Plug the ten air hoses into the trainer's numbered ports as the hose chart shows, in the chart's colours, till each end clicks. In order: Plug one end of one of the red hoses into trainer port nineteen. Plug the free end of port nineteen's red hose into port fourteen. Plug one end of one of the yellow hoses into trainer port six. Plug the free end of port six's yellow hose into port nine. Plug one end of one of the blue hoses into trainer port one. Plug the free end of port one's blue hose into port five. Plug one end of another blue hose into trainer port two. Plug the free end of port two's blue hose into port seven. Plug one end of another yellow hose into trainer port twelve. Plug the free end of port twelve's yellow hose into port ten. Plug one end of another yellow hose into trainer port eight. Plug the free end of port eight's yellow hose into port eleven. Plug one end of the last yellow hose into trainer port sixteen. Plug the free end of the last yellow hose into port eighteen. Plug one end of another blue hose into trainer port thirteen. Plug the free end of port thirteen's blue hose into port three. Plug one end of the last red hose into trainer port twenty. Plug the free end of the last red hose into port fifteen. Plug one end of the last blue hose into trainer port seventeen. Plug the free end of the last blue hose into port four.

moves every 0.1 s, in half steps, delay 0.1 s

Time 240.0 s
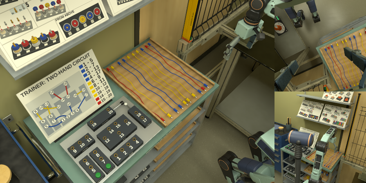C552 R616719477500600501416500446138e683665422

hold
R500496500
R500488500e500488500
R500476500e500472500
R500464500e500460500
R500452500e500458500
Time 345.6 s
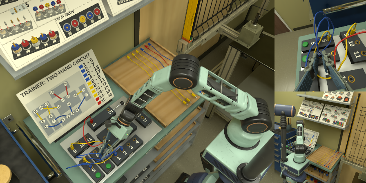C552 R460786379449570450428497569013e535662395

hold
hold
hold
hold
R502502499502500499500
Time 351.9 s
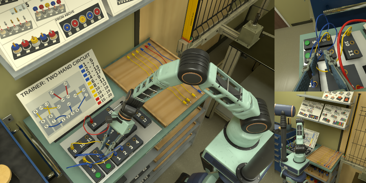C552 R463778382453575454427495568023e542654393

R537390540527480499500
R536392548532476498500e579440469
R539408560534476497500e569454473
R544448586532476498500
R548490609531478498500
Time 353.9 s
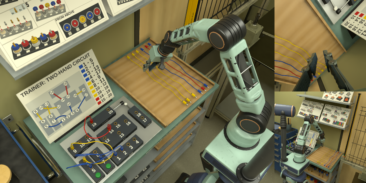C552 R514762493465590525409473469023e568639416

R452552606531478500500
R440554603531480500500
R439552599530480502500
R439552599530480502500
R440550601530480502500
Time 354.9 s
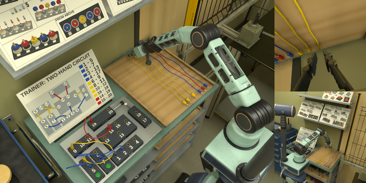C552 R489787544453572550426499432023e566678457

R491502505502498501500
hold
hold
R499520498500502500500
R499538496501504498500
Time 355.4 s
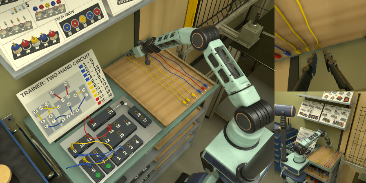C552 R488788545452571551427500431023e567682459

R497542497
R498532499
R501516502
hold
R500504500500500500477
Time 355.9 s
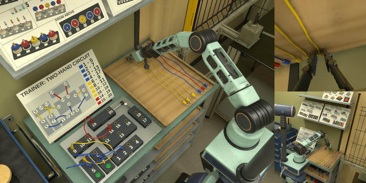C552 R488795545453571552426501432023e566687461

hold
hold
hold
hold
hold
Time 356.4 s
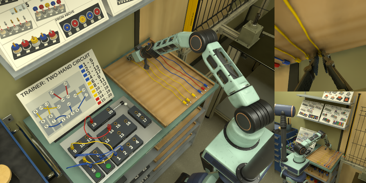C552 R487795545453571553426501433013e566688461

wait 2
R503480497
R506454492498502499500
R509424479492506500500
R511406464484510500500
R515398448475516498500
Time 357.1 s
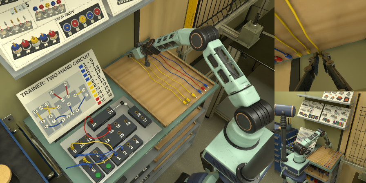C552 R489787542454572551425499434013e565679457

R515394432468522496500
R514406413464526495500
R515424401460528496500
R515448386460528496500
R513468377460526496500
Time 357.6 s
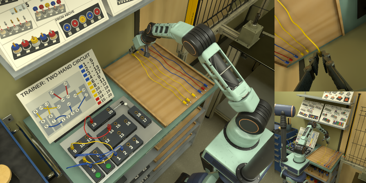C552 R493762523463585536414483452013e552658429

R507482372460524496500
R507486370460524498500
R500486369460526498500
R490486370460526496500
R477486374460524496500
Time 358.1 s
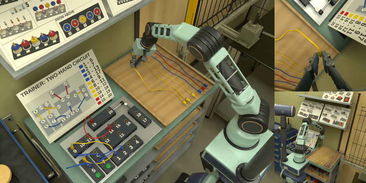C552 R495756489469594512406471483013e553648412

R465484375460524496500
R455482379460524498500
R447484380460524498500
R445484380460524498500e488502478
R445482380460524498500e488504478
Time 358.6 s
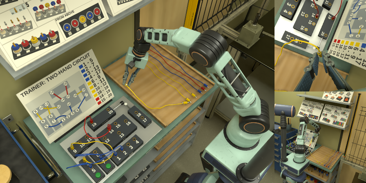C552 R485751456471594485405473515013e553645404

R446482382463524500500e493502481
R446488384461524500500e491504484
R450510389459526501500
R452540397458526499500
R459572416463524500500
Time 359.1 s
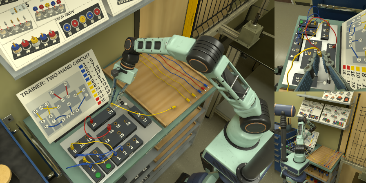C552 R470749424465585460412485544013e549647399

R470596434467522501500
R480602456477516500500
R486594473486510502500e459556517
R494574485494506502500
R498552492
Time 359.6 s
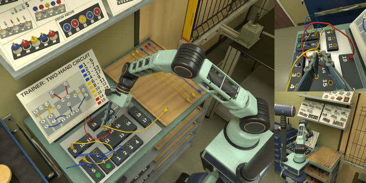C552 R462772408458572445420500561013e538660404

R499526498
hold
hold
hold
hold
